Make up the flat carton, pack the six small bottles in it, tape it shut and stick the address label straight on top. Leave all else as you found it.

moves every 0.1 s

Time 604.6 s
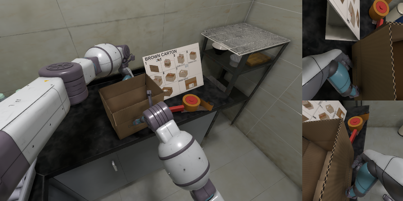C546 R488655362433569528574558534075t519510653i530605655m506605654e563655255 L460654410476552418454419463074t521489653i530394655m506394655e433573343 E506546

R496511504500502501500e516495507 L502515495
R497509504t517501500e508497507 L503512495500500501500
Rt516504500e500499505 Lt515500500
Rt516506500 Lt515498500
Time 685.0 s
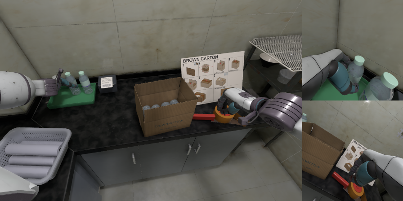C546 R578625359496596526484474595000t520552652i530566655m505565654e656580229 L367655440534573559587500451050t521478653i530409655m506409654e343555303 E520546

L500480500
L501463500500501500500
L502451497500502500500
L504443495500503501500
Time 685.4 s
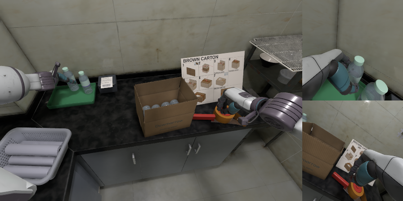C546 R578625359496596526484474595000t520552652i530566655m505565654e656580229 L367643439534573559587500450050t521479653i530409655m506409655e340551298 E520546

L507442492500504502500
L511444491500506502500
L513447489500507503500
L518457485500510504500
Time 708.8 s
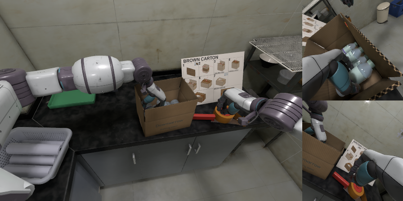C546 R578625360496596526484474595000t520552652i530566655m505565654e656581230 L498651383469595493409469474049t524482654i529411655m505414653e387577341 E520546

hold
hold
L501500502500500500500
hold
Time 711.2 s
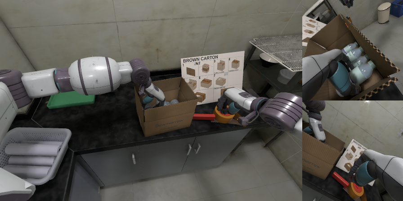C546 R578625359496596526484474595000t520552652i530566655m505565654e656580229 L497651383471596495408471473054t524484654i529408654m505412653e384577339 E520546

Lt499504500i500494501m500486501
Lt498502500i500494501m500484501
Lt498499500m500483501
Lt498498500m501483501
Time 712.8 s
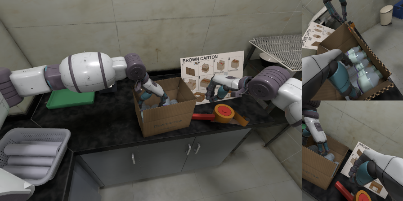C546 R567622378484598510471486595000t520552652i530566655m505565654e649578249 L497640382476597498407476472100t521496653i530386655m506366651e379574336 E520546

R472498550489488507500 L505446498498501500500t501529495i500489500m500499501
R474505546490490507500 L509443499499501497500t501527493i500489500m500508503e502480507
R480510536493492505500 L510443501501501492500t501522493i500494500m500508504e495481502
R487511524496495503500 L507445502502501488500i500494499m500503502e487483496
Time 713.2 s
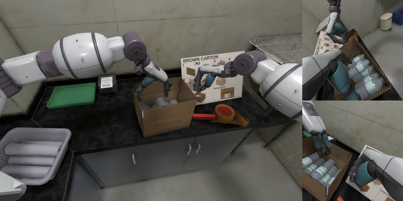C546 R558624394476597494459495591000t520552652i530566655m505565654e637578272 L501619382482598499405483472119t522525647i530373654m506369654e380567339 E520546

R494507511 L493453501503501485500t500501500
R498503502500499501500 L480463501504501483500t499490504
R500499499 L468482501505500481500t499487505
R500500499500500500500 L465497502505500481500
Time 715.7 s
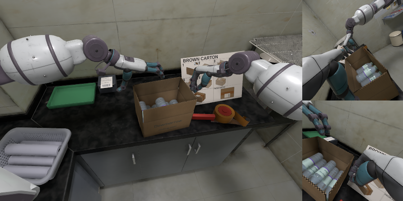C546 R553625395475597493457495590000t520552652i530566655m505565654e634580276 L487610384518598508406520474119t521544630i530340630m506340632e355562318 E520546

R468502492
R468506491
R464511490
R465517490
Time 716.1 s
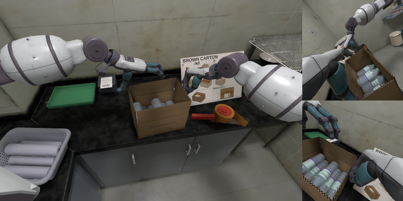C546 R543627392475597493458495591000t520551653i530564654m506565654e631581278 L487610384518598508406519474119t521544630i530340630m506340632e355562318 E520546

R466520491
R470525492
R473527493t501502499
R478526494i501500500e491512503
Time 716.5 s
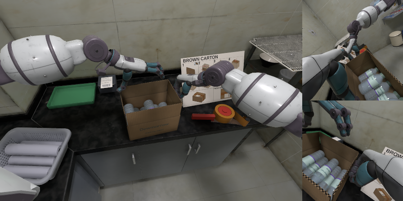C546 R532635389475597493458495591000t520550653i530564654m506565654e627586279 L487610384518598508406520474119t521544630i530340630m506340632e355562318 E520546

R484523495
R490514497
Ri500501501
hold
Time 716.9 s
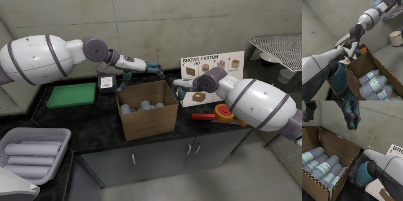C546 R528641388475597493458495591000t520550652i531563654m506565654e626588280 L487610384518598508406520474119t521544630i530340630m506340632e355562318 E520546

hold
Rt501502499
Ri501502500
hold
hold
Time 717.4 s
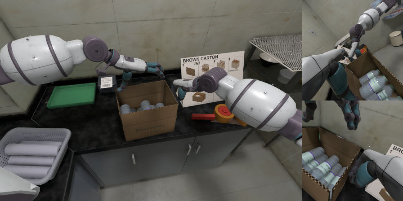C546 R528641388475597493458495591000t520550652i531563654m506565654e626588280 L487610384518598508406520474119t521544630i530340630m506340632e355562318 E520546

R496502498
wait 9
R496488497
R496473495
R497455493
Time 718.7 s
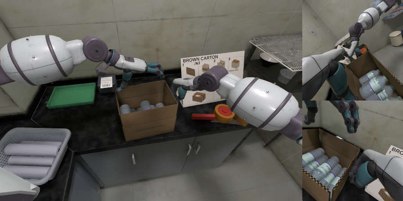C546 R528636387475597493458496591000t520550652i531564654m506565654e627587279 L487610384518598508406520474119t521544630i530340630m506340632e355561318 E520546

R499448489e511475501 L501501500
R502450480e516475494 L508510501501500498500
R504456471e520479487 L516520504501500496500
R504468464502500500500 L518534505501500496500
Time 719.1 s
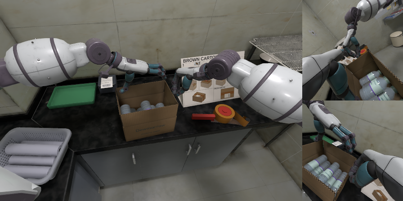C546 R530618381476597494458495591000t520550652i531565654m506565654e633578277 L491614385521597509406522474119t521544630i530340630m506340632e357564319 E520546

R501478462505501499500t502514495i499492497m501497498 L517539506501500497500
R497491465510503497500t504526489i499484493m501493496 L518533506
R492501468514505496500t504528487i498481492m501492496 L521520507e517512513
R488507470517505496500t503519492i498487495m500495498 L526509508
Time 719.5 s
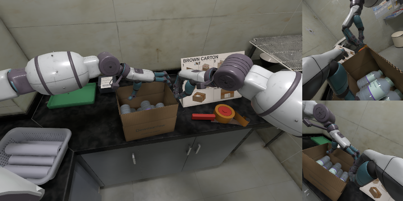C546 R529612369478597504460487591000t520555650i533563654m506564653e640579268 L497626388523597509407525474119t521544630i530340630m506340632e363571323 E520546

R487508470517505496500t502509496i496495498m500497499 L529501508
R487508470517506496500t501501500i496503501m500499500e500530479 L528498507
R487510472517506496500t501493502i499505502m500501501e497532480 L522498506
R489518478514505497500t501493502i500505502 L512499504
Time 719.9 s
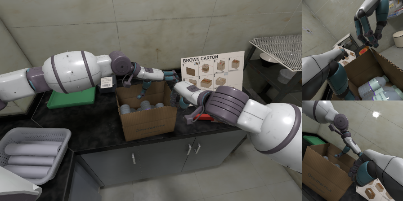C546 R524615357486594532467465588000t518557650i532562654m506566654e640590259 L509627391523597509407524474119t521544630i530340630m506340632e371575330 E520546

R492529484510503497500t501494501m499501501
R497537492 L500500500
R499536497
R501524501t502511496i499492497m501496498
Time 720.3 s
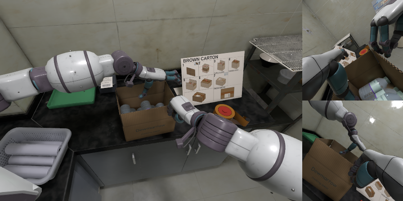C546 R522627353489591541468458585000t519551651i532566655m505567655e638602252 L510626391523597510407525474119t521544630i530340630m506340632e372575331 E520546

Rt504524490i498483492m501492496
Rt505530486i498479489m501490494
Rt503521491i497486493m501494496
Rt503512495i500492496m501496498
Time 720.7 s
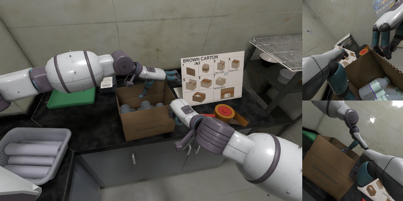C546 R522630353489591541468458585000t515558648i526563654m504566654e637603251 L510626391523597510407525474119t521544630i530340630m506340632e372575330 E520546

Rt505504498i505495498m501498499 L500503500499500501500t500496503i500503504m500503504
Rt501496501i500501501m500500501 L501509501498500504500t500493507i500507507m500507507
Rt500492502i499504502m500502501 L502515502498500508500t500490510i500510509m500510509
Rt500493502i500503502 L504519502497500511500t500489509i500511509m500511509
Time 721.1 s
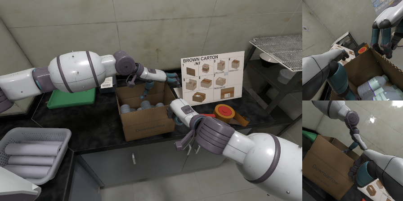C546 R522630353489591541468458585000t518556649i532564654m505566655e637603251 L510630391518598508405519474119t521538637i530346637m506346638e374576332 E520546

L504520502497500511500t501489508i500511509m500511509
L503521501498499509500t501498502i500501500m500500499
Rt502511496i499492496m500497498 L502520501499499506500t500506496i501500500m500501500
Rt504524490i498483492m500492496 L501518501t500504497i500502502m500502502
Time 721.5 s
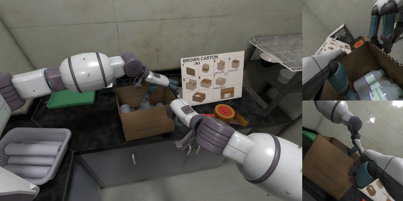C546 R522630353489591541468458585000t519553650i533564655m505567654e637603251 L511638392506600505404507473119t522531642i530353642m506352642e380578336 E520546

Rt505530487i497480490m501490495 L501516501t500500499i500503503
Rt504520491i497487494m501493496 L500516500t500497502i500499499e502503500
Rt503509496i499493497m501496498 L499517499t500496502
Rt505502499i504497499m501497499 Lt500495503
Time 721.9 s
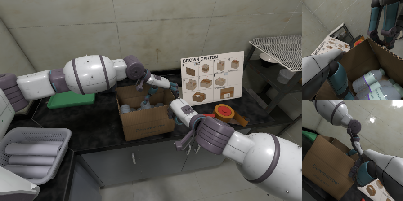C546 R522630353489591541468458585000t517561648i532560653m504567654e637603251 L512641393506600505404507472119t521531642i530351641m506356647e381579337 E520546

Rt501495502i500503502m500500501 L496512500t500498501i500504502m500502500
Rt500491503i500506503m500501501 Lt500498501i500507504m500503501
Lt500499500
Rm500501500
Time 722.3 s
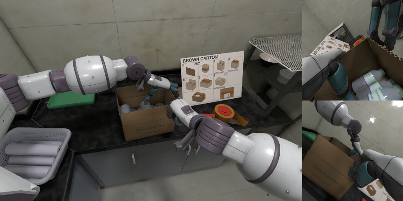C546 R522630353489591540468458585000t518554650i533565655m504568655e637603251 L512641393506600504404507472119t521528643i530354642m506359647e382579337 E520546

Rt501499500i500499500m500499500
R499490501t503514494i499490495m501495497e502493504 L494501499
R499477501t505527488i498481491m501490495e504487509 L493486499
R499462502t505527488i497481490m501490495e505480514 L493468498
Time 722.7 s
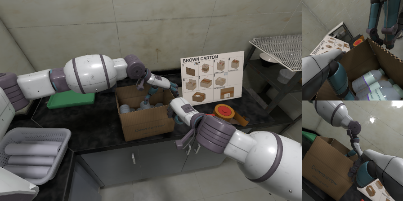C546 R522626353489591541468458585000t519559648i535558653m505566654e637601252 L511640392504600503404505472119t521527643i530356643m506359648e381578336 E520546

R498455501t503516493i496492496m501494497e505476518 L494450498501501499500t500498501i500503502m500501501
R494459507496499500500t501504498i498500500m501496498 L496444496t500497502m500500499
R488475517490497501500t502497500i504502501m502497499 L497445496t500503499i500497499m500497499
R483491528485496501500t500490503i502507504m501500501 L486459496t500502500i500499501
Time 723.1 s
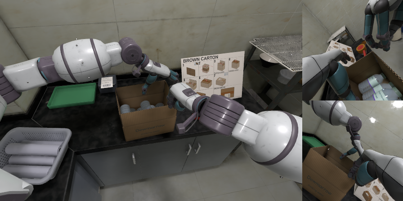C546 R520612356488593535467463587000t519564646i533557652m504567654e638591263 L510619391505600505404506473119t521526645i530358645m506359647e378570338 E520546

R480497533483495501500t499487504i502508504m501501501 L471476495499501500500
R478500533482495500500t498488503i502508503 L455493493t500499500i500502501e465484476
R477499531483495501500t498489503i502508502 L448500490500502500500
R482509524487496501500t497489503m500501501 L455511492
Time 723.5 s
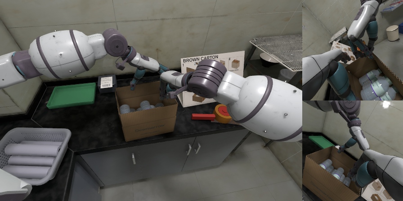C546 R513612366486598514462481591000t518561646i533558654m505567655e629582280 L497613388505600504404506473119t521527644i530358646m506357647e366564328 E520546

R490526515492497501500i503509502e485503515 L471528494
R497538507496499500500 L489538499
R501537504t502506498i501500500m500497498 L498538502
R501526501t504520493i499491496m501493496 L502526502
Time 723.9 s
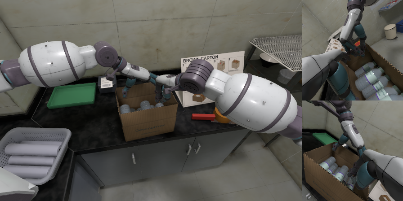C546 R509623371485599503459491591000t516552649i534560654m505567655e624586283 L487625387505600505403506475119t521526644i530358645m506357647e361566323 E520546

Rt506530487i496483491m501489494 L500513500
Rt505523491i498490494m501491495
R500500499t504513495i501497498m501493497 L499500499
Rt505505498i504501500m501495498
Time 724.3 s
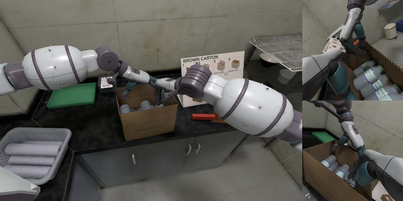C546 R509626372485599504459491591000t517562647i533553650m504568655e624587283 L487628387505600505403506475119t521526644i530358645m506357647e362567324 E520546

Rt501496501i500508504m501498499
Rt500490503i500511504m501500500
R500500501 L501501501
R500500501
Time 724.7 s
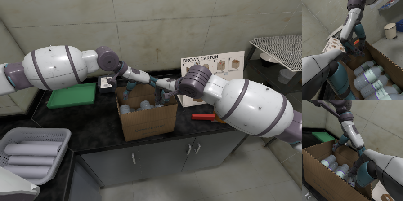C546 R509626372485599504459491591000t517556648i533563655m505568655e624588282 L487628387505600505403506475119t521526644i530358645m506357647e362567324 E520546

Rm500499500
Rt502507498i499495498m500496498
Rt504520493i498486494m501492496
Rt506530487i497479490m501489494
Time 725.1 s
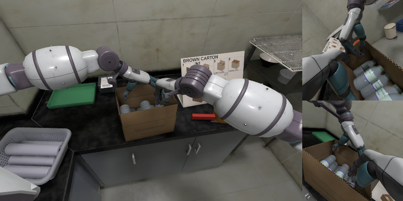C546 R509626372485599504459491591000t518556649i534561654m505566654e624587282 L487628387505600505403506475119t521526644i530358645m506357647e362567324 E520546

R501500497t504522491i497486494m501492496 L499500502
R503499490t504512495i500491497m501494498 L498499509
R505499481501500501500t505505498i505495499m501496499 L496498517
R507499472503500501500t502497501i499504502m500498500 L494497525
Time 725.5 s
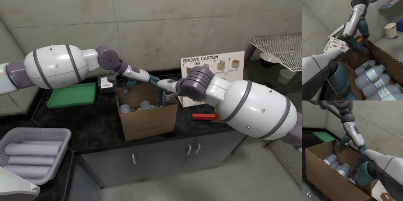C546 R510626368485599504459490591000t518561648i534557653m505567655e626588280 L487628390505600505403506475119t521526644i530358645m506357647e363568324 E520546

R508501468506500502500t500491502i499507503m500501500e520507472 L493498528e507499507
R509503468511500502500 L493501528
R508507470515499503500 L493505527
R507512471516499504500i501503501m500499500 L494509526
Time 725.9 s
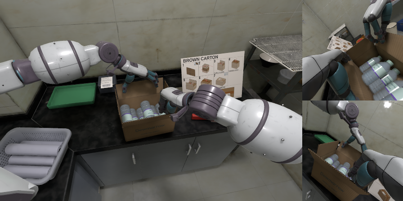C546 R513626357482597518460477588000t517558648i533562655m505569655e634593267 L484628401505600504403506476119t521526644i530358645m510357647e366568327 E520546

R507515474516500505500 L495513525
R506516479513500504500 L495515523
R504516484509500503500 L496514519m495499499
R502510492505500501500 L497510512t501500500m494500499
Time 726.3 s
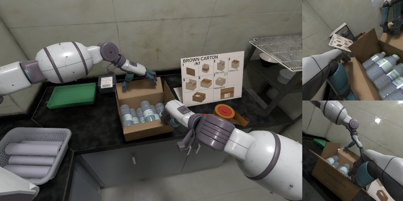C546 R515630350477592533461460583000t518557648i534564656m504568655e637603250 L482632408505600504403506477119t523527644i530358645m510357647e369571330 E520546

Lm493500500
Rt501496502i499499500m501499499 Lt496500500
Rt502509497i499491496m501494497 Lt496499501m497500500
R500502500t504520491i498483492m501490495 Lt497495502i500502501m499502500
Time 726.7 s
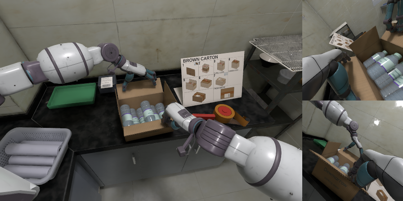C546 R515632348477591536461458582000t518557648i533564655m505568655e637605248 L482634410505600505403506476119t524527644i530358645m505355646e370572330 E520546

Rt504523489i496482491m501490495 Lt498493503i500503502m500503501
Rt504516493i496489495m501492496
Rt504510497i497494498m501494497 Lm500503501
Rt505506499i501495498m502495497
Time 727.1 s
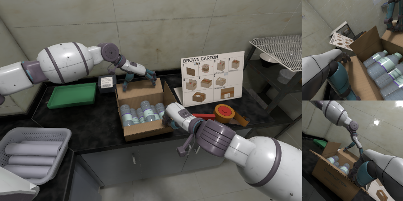C546 R515632348477590536461458582000t517561647i532556653m504567655e637605248 L482634410505600505403506475119t524525645i530360647m506355645e370571330 E520546

Rt503501501i497500500m501496498 Lt497496502
Rt503497502i497502500m501497498 Lt497497501i500499499
Rt503495503m501497499 Lt497498500
Rt503495502i499501500 Lt498499500m499501501
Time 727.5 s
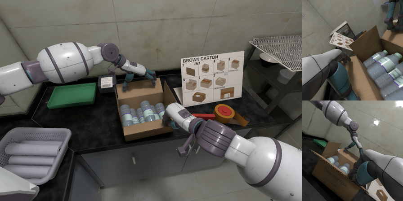C546 R515631348477590536461458582000t517561649i532558654m505568655e637605248 L482634410504600505403505475119t524525645i530360647m506356645e370571330 E520546

Rt503493502i500502501m500498499 Lt498500500i500499500
Ri501503501m500499499 Li500499500
R499500505498500500500t502493502 L500500497
R497495512495500499500i502503501 L502494490
R495488520490500497500t503496502i501501501m500498499 L504486481
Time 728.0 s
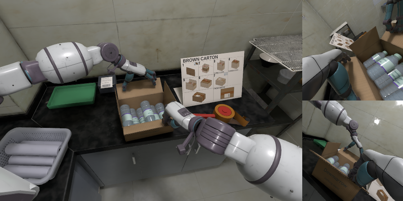C546 R515630349477591533461460583000t517559648i532558653m505568655e637603251 L482632408505600505403506475119t522525645i530359646m506356646e368571329 E520546

R493484527486500496500i500501501e492467551 L505480472t499502499i500499499m500501501
R492476530484500496500t503497502i499503500m500497498 L505471468
R492468528485500496500t504498502m501497498 L504460469499500500500e487481493
R493461525488500496500t504499501i499501499m501496498 L497458471500500499500i500499500e483479489
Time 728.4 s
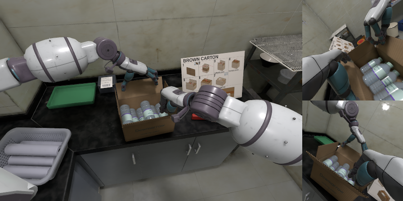C546 R513622359482597515460479589000t517560649i531558653m505568655e633590270 L484621397505600505403506475119t521527644i530358646m506357647e363565326 E520546

R494461525491500495500t505501501i499500499 L483467471500500497500e473479477
R496471527494500492500t505502501i499500499 L467483469500501494500e463480463
R496485531497501487500i499499499m501495498 L455493468501501492500
R497501533498501483500t505501500i500500499m501496498 L452501470501500492500
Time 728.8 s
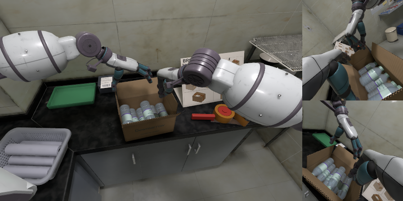C546 R511611368490599506458490590000t516560649i531558653m505569655e625576286 L476612387510599506404511475119t521527644i530357646m506357647e350557313 E520546

R498509533498501481500t504493502i501505501m500498499 L459502475501500493500
R501517529499501484500t503493502m500499499 L472501483500500495500
R502532519500501490500i501505501e483501513 L487501492
R504547510501500495500i502505502e492515501
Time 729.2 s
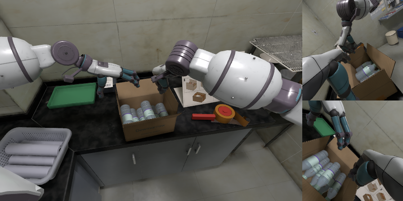C546 R512617381514599503459503591000t516559649i531558653m505569656e616572297 L462612378518598508405520475119t521527644i530357646m506357647e341549299 E520546

R504553504501500498500t502494502e497524494
R503552501e498527492
R501543499t501493502i502505502e498523492
R501528500t501493502m500499500
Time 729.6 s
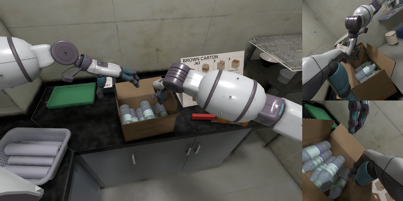C546 R513635382515599503459503591000t517559649i532559654m505569655e614581295 L462612377518598508405519475119t521527644i530357646m506357647e340549299 E520546

R501514500
hold
Rt500495501i501504501
hold
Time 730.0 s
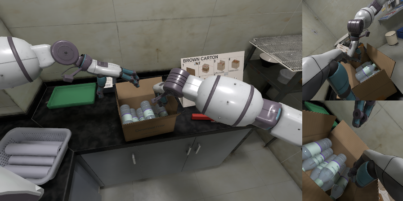C546 R513640382515599504459503591000t517554650i533562655m505568656e614583294 L462612378518598508405519475119t521527644i530357646m506357647e340549299 E520546

Rt501503499i501500500m500498499
Rt502516494i500492497m501493497
R499500499t503522490i500489494m501491495 L499500499
Rt502515494i499494497m501494497
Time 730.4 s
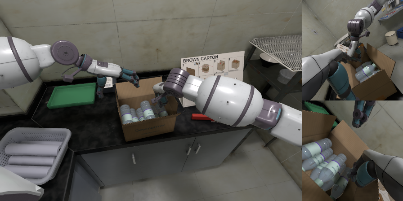C546 R513640382515599504459503591000t517557649i534557653m505567655e614583294 L462612378518598508405519475119t521527644i530357646m506357647e341549299 E520546

R499500499t502505498i500503501m501497498
Rt501497501i500510504m500499500
Rt501494502i501511504m499500500
Rm500499500
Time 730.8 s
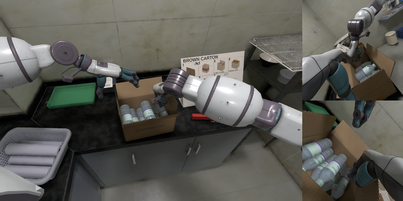C546 R513640382515599504459503591000t517557649i533559654m504568655e614583294 L462612377518598508405519475119t521527644i530357646m506357647e340549299 E520546

R500501500m500499500
R501507500t502502500i499498500m501498499
R502515500t503516494i498488495m501494497
R506519501t505528488i496480490m501490494 L502500500
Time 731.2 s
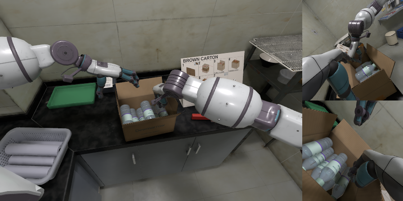C546 R513643382515599504459503591000t518555650i534561654m505567655e614584293 L462612377518598508405519475119t521527644i530357646m506357647e340549299 E520546

R510518503m501490495 L505500501
R517511505t504516493i500489495m501493497 L512499503
R521505506t507509496i507493498m501495498e511497493 L517499504
R524500507t506502499i507498500m501497499e513493493 L520498505
